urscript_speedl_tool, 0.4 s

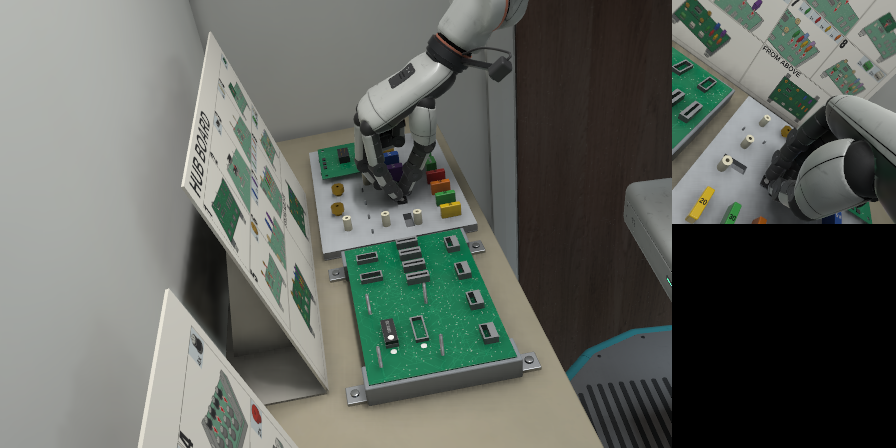R 5 537 855, -7 100 -1, -99 -7 -10, 0, tips 21 59 175, 33 73 177, 8 75 179, -14 58 85, -30 57 77. Camera 561, -10 57 82, 99 17 0

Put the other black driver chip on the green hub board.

speedl(in_tool([0.000, 0.003, -0.048, 0.00, 0.00, 0.00]), a=5)
rq_move(255)
set_thumb([0.000, 0.000, 0.000])
set_index([0.000, 0.000, 0.000])
set_middle([0.000, 0.000, 0.000])
set_ring([-0.002, 0.002, -0.009])
set_little([-0.001, 0.003, -0.007])
